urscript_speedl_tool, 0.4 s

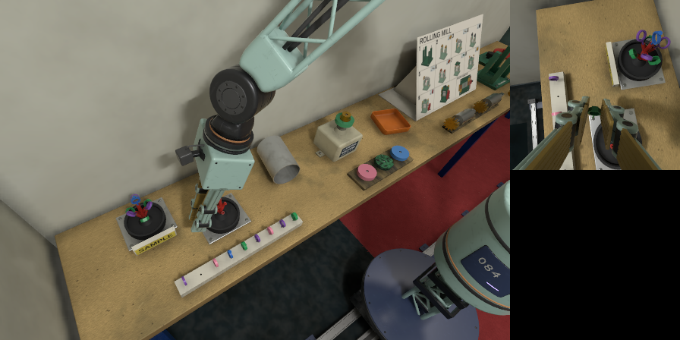R -99 602 334, -28 94 -17, -29 9 95, 21. Camera 718, 4 78 63, 100 -5 0

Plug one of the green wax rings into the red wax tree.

speedl(in_tool([-0.023, 0.122, -0.013, -0.25, -0.49, 0.38]), a=5)
rq_move(224)
